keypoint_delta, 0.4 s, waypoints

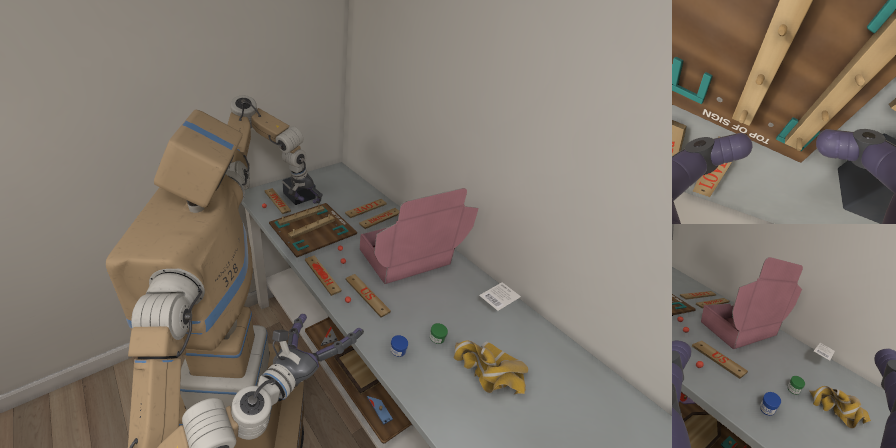R 2 684 535, 55 7 83, 80 -33 -50, 126, tips 0 -74 146, 0 74 147. L -85 904 1323, 21 96 18, -90 11 43, 40, tips 0 29 130, 0 -28 131. Base. Camera 1030, 2 61 79, 100 -3 0

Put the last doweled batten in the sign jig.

R500500500 L493513478532492517489504478t500500501i500500501 B500500501
